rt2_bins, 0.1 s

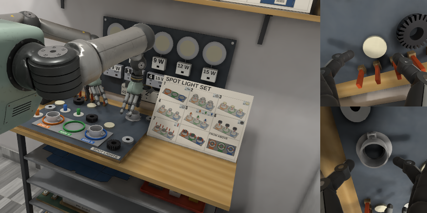R 672 -181 75, 0 0 -100, -100 -1 0, 66, tips 0 -43 145, 23 96 135, 0 41 147, -23 96 135. L 660 62 60, 0 -1 -100, 41 91 -1, 66, tips 0 42 145, 23 -103 129, 0 -41 147, -23 -103 129. Base. Camera -389 -651 626, 87 27 -41, 35 -93 13

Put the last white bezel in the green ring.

0 128 128 128 128 128 128 120 128 128 128 128 128 128 128 128 128 128 128 128 128 128 128 128 128 128 121 128 128 128 128 128 128 128 128 128 128 128 128 128 128 128
